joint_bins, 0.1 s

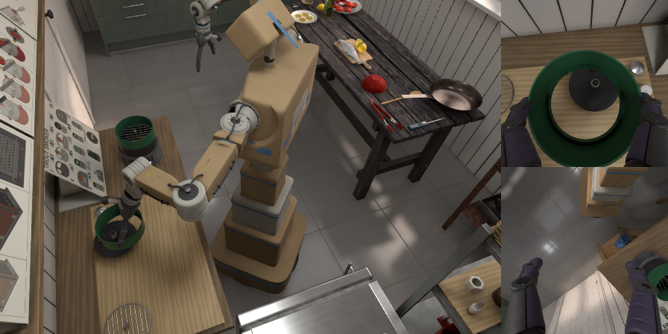R joints 133 18 -107 96 -84 39 75, 371 -174 1237, 0 0 -100, 0 100 0, 126, tips 0 -74 146, 0 74 147. L joints 98 96 -101 113 -70 -27 -128, 331 608 1053, 39 31 -87, 63 -78 0, 126, tips 0 86 139, 0 -86 139. Torso joints 627. Base. Camera -332 1029 2148, 24 -60 -77, -92 -39 2

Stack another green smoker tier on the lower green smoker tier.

128 128 128 128 128 128 128 255 128 128 128 128 128 128 129 117 133 135 118 129 140 255 128 128 128 128 128 128 128 128 128 128
